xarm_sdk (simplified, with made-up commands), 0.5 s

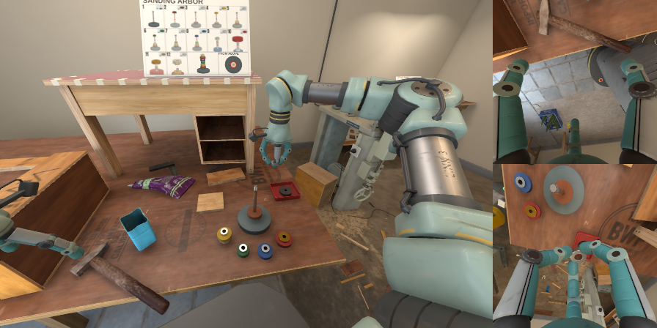R 505 -334 988, 1 -1 -100, 87 -49 1, 18, tips 0 -13 143, 18 6 145, -18 7 145. L 398 269 985, 0 0 -100, 0 -100 0, 142, tips 0 82 147, 71 -41 147, -71 -41 147. Base. Head -25 33. Camera 106 -38 1301, 76 -35 -55, -42 -91 0
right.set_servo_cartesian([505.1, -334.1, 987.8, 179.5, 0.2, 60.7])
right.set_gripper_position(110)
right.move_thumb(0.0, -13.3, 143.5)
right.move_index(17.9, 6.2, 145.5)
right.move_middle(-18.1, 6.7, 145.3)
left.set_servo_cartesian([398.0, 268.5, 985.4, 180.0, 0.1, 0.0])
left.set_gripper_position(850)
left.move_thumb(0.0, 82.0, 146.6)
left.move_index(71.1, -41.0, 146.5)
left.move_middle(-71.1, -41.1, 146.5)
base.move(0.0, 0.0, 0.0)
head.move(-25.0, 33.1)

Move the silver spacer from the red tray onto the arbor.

right.set_servo_cartesian([471.6, -242.9, 985.7, 179.7, -0.2, 66.6])
right.set_gripper_position(20)
right.move_thumb(0.0, -12.8, 142.9)
right.move_index(7.8, 4.8, 141.5)
right.move_middle(-8.2, 5.2, 141.5)
left.set_servo_cartesian([398.1, 268.9, 985.6, 180.0, 0.1, 0.0])
